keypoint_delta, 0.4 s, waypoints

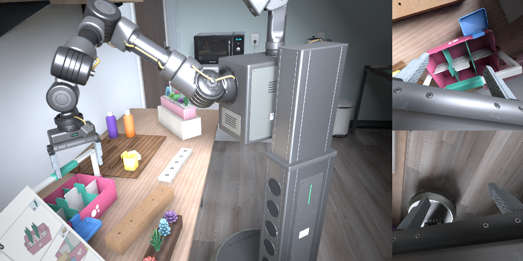R 434 569 1584, 0 100 0, 90 0 44, 110. L -343 399 686, -1 100 0, -80 -1 -60, 102. Camera 604, -2 40 92, 100 4 0

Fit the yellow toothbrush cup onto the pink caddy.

R500500500500500500500500500 L491485590477500578525498420
